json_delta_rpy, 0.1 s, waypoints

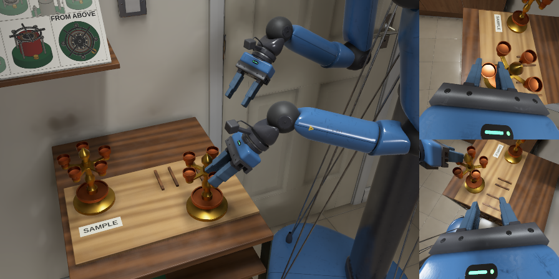R 393 7 249, 48 52 -70, 83 -54 17, 45. L 443 253 169, 71 19 -68, 26 -96 0, 33. Base. Camera 391 1034 845, 6 -81 -59, -100 -8 0

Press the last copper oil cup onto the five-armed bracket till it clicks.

{"right": {"position": {"x": 4.4, "y": 1.1, "z": -1.4}, "rotation": {"roll": 0.1, "pitch": 0.6, "yaw": 0.0}}, "left": {"position": {"x": -0.1, "y": -0.1, "z": 0.4}, "rotation": {"roll": -0.6, "pitch": 1.7, "yaw": -0.3}, "grip": 0.00}, "base": {"forward": 0.7, "left": 0.3, "turn_left": 0.0}}
